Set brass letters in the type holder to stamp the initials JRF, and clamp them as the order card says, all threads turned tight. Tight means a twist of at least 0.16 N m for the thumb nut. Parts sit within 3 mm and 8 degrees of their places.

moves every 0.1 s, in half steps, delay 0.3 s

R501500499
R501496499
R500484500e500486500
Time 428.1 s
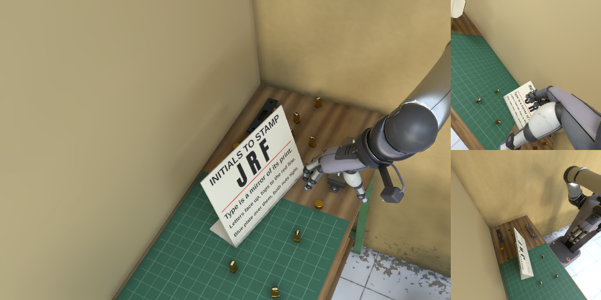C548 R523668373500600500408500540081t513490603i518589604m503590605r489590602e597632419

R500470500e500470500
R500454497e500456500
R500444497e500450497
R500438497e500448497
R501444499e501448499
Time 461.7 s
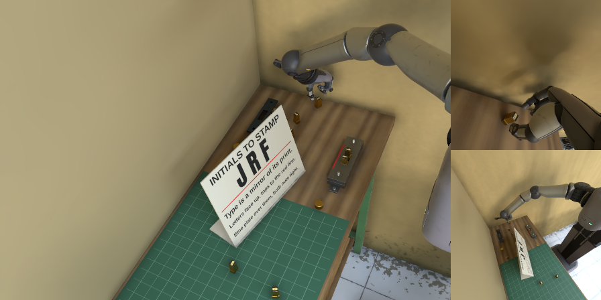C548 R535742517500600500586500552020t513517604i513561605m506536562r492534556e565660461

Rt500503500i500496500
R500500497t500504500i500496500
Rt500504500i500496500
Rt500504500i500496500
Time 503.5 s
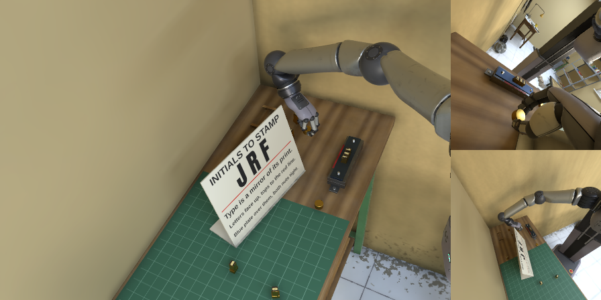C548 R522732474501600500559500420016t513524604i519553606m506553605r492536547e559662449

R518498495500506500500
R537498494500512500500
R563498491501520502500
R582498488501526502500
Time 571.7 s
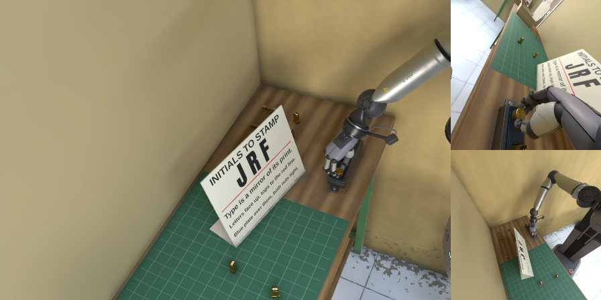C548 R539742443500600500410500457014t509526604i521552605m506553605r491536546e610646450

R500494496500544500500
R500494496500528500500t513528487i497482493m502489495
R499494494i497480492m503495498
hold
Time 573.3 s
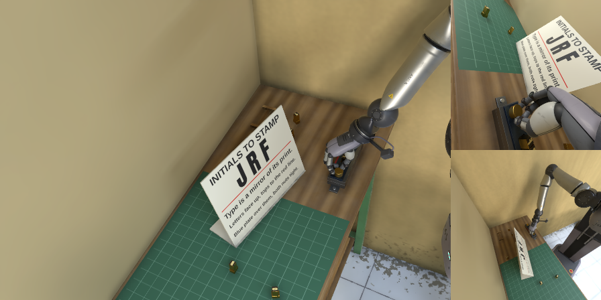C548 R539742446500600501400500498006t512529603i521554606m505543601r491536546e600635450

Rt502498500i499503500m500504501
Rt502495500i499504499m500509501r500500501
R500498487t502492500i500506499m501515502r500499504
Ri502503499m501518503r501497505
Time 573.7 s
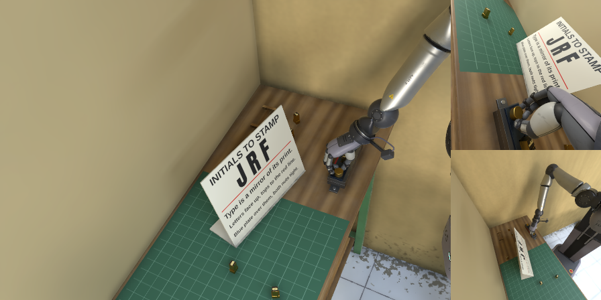C548 R539742445500600501400500498012t510526604i518556606m504544602r491536546e600634450

Rt501497501i502501500m502515503r501498506
Ri502499500m501505501r500499505
R500500500500496500500m500498500
R498500496500482500500r500500502
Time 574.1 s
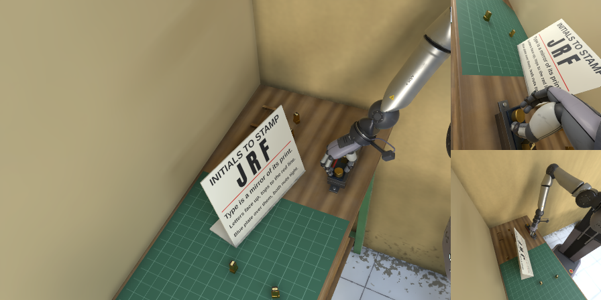C548 R539742443500600500400500497030t512518604i518561605m505560604r491534551e600634450

R497500495502466499500
R498498496502456499500
R499496498500450500500e552552495
R499496498500442500500
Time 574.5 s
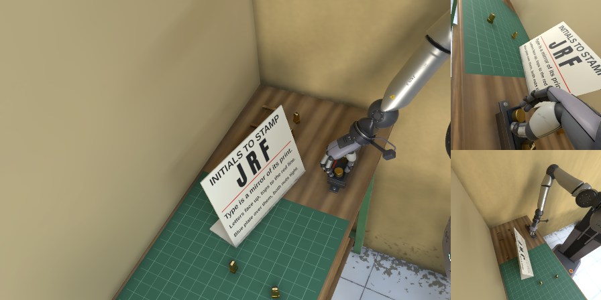C548 R539742443500600500400500491030t512519605i520560605m505561605r491534555e602635450

R497494499498430501500
R496496500500424500500
R497498499500422500500
R499500498500436500500
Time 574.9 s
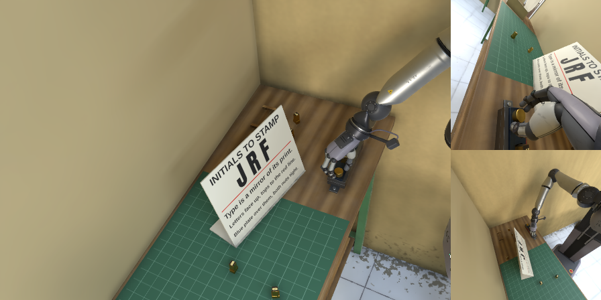C548 R539742443500600501409500459029t512519605i520560605m505561605r492534555e610644450

R499500498500462500500
R499498498
hold
hold
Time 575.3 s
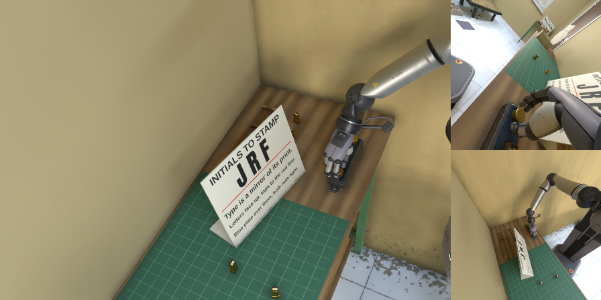C548 R539742443500600500436500424029t512519605i520560605m505561605r492534555e608650451

hold
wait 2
R499502498t500506500i500495500m500496501
R499504498
R499506498t500506500i500495500m500495500
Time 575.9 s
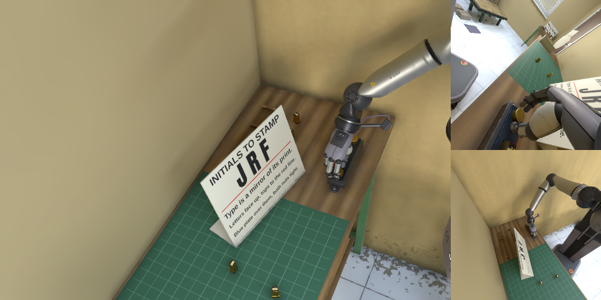C548 R539742443500600500438500422029t512519605i520560605m505561605r492534555e607651451

Rt500505500i500495500m500494500
Rt500500499i500495500m500494500
Ri500499500m500497500
Rt501511497i499496499m500497498
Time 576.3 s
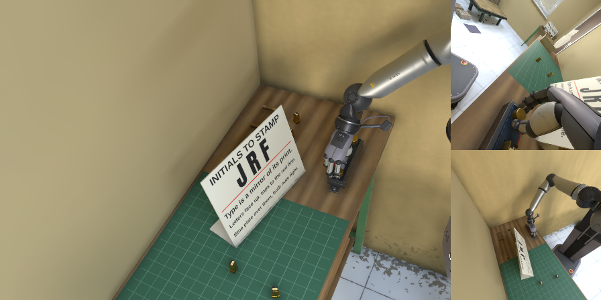C548 R539743443500600500438500422019t512524605i520555605m505556605r492534555e606651452

R499500498500502500500t502521494i499493497m500494496r500500498
R499496498500516500500t503526491i498490496m499491495
R499494498500528500500t502524491i499490496r500500497
R498492496500524500500m499490496
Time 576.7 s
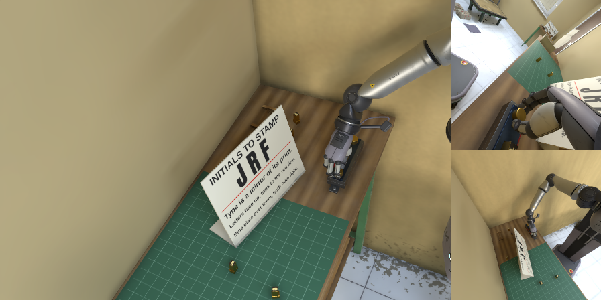C548 R539743443500600501438500422017t513524604i520553606m505553605r492534555e606651452

Rr500500498
R496494497500504500500r500500498
hold
Rr500500498
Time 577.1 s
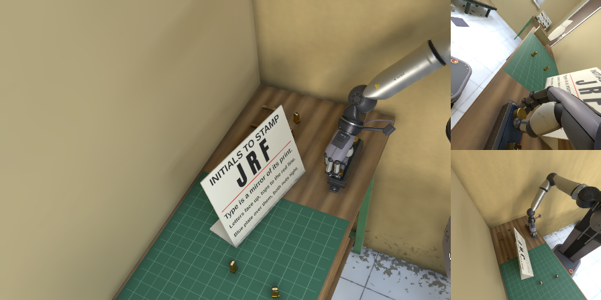C548 R539743443500600500428500430015t511526604i521553605m505554605r492534552e608650451

R498494496500504500500t505526489i497488496m500488495r500500498
R498494496500522500500t505529487i497486495m500487494r500501498
R498494496500542500500t505530486
R498492496500556500500r500501499
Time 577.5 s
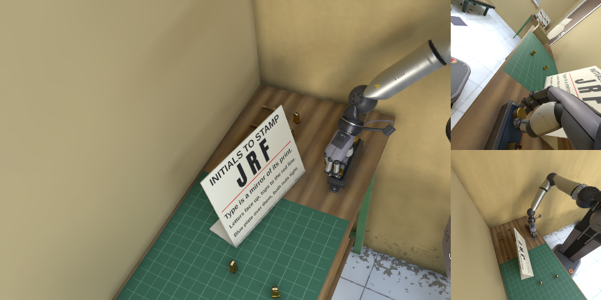C548 R539743444500600500427500431014t512526604i521553605m504553605r492534550e608650451

R497494499500560500500t507530486r500501499
R497494499500556500500
R498492501503548501500
R496492502503542501500t511530486m500486493r500501499
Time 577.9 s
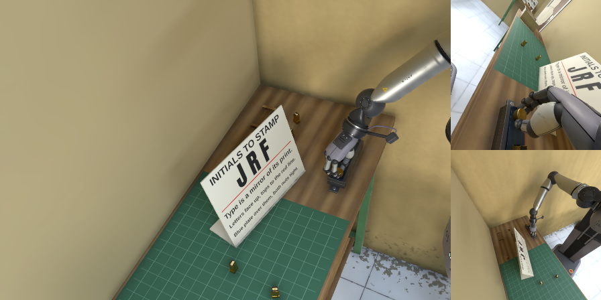C548 R539743443500600500412500452013t508526604i521551605m505553605r492535548e611648450

R496492500501528502500
Rt513529487m500485493
R496494500500506500500
Rt514530486i496487495
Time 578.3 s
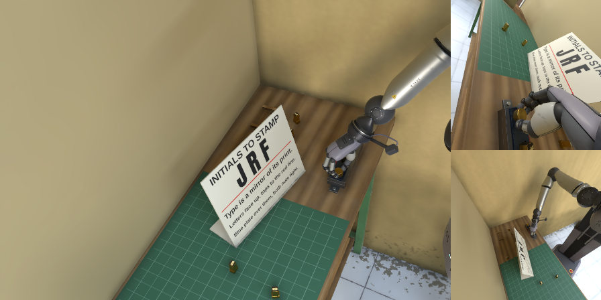C548 R539743443500600500402500479013t507527604i521551605m505554605r492536547e608641450

hold
Rt515530486
hold
hold
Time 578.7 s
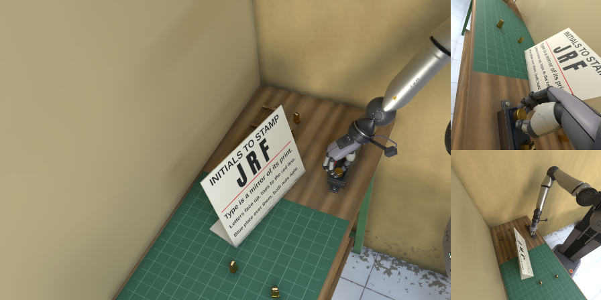C548 R539743443500600500401500483013t507527604i521551605m506553605r492536547e605639450

Rt515531485i497485494m499487493
R500492496t512527488i498487495m499490495
Rt505512497i499494498m499496498
R500490496t499500500i500501500m500501500
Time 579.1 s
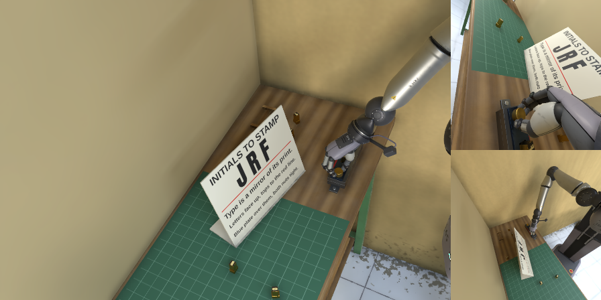C548 R539743444500600500401500484013t510526604i519553605m506551605r492536547e605639450

R500488496t500498500i500502500m500502500
R500488496t500498500i500503500m500503500
R500484496t501497500i500503500m500504500
R501476497t502490499i500509500m500511500r500499503
R499456498t503489499i500509500r500498505
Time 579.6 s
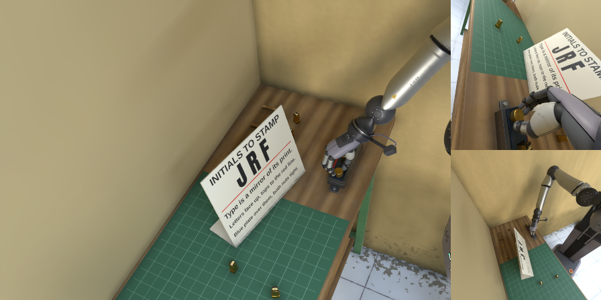C548 R539741444500600500401500484019t508523605i520555605m506553605r492536547e605638450

R499438498t503493500r500498506
R499440498r500499505
R500458496r500499504
R498478496
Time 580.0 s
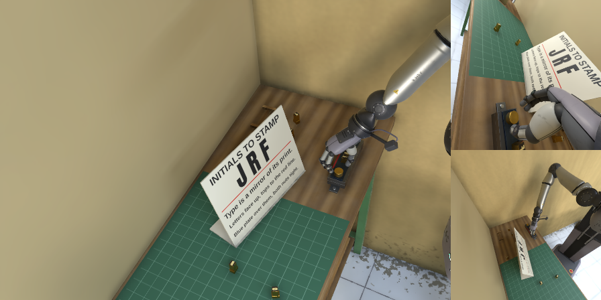C548 R539736443500600500401500484037t511514604i520564605m506564605r492535550e607635449

hold
hold
R499498498
hold
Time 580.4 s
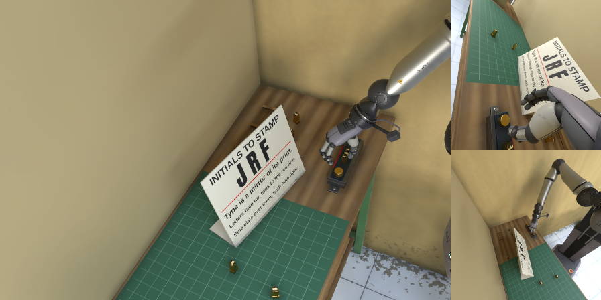C548 R539729443500600500401500484040t512513605i520565605m506565605r492533555e610629446

hold
hold
hold
hold
hold
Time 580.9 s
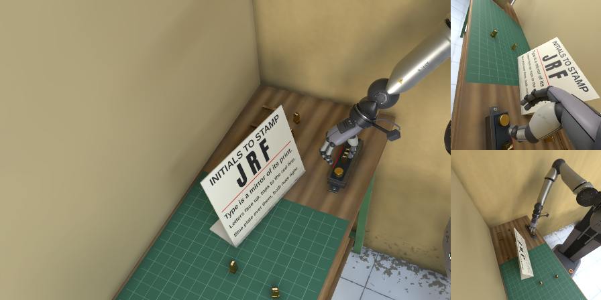C548 R539729443500600500401500484040t512513605i520565605m506565605r492533555e611629446

hold
hold
hold
hold
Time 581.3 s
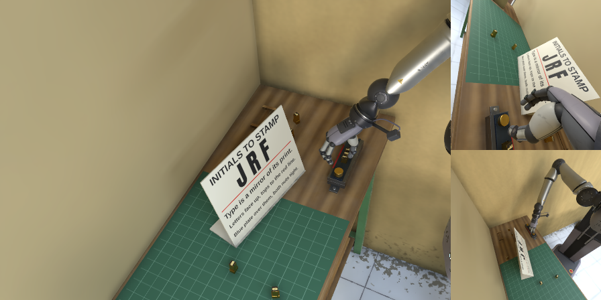C548 R539729443500600500401500484040t512513605i520565605m506565605r492533555e611629446

hold
hold
hold
hold
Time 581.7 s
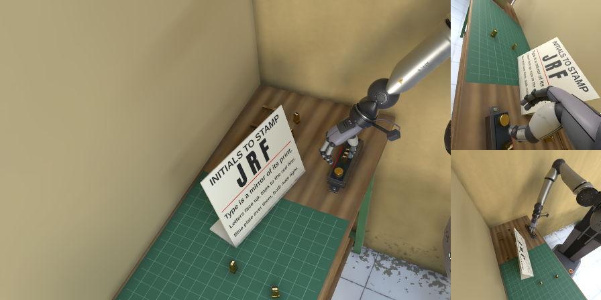C548 R539729443500600500401500484040t512513605i520565605m506565605r492533555e611629446

done
